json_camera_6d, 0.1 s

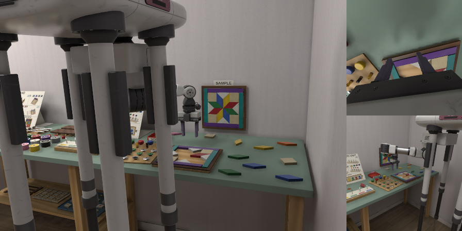R 88 98 1436, 4 98 19, 91 4 -41, 62. Base. Camera 479, -4 -98 -21
{"arm": {"position": [0.088, 0.098, 1.436], "rotation": [0.409, -0.191, 0.892, 0.911, 0.041, -0.409], "gripper": 0.062}, "base": [0.000, 0.000, 0.000]}

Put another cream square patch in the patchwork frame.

{"arm": {"position": [0.119, 0.088, 1.482], "rotation": [0.425, -0.201, 0.883, 0.904, 0.051, -0.424], "gripper": 0.062}, "base": [0.000, 0.000, 0.000]}
